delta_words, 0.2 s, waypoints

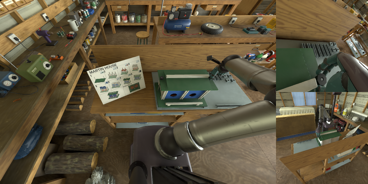R 559 521 491, 0 100 0, 69 0 72, 23, tips 10 27 124, 26 62 125, 6 68 125, -10 43 56, -22 42 50. Base. Head 0 56. Camera 729, 0 83 56, 100 0 0

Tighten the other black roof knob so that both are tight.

R right 1 near 1 tipaway 0 open 14t504494501i498511500m501504500r500498505l500498505 B500500500
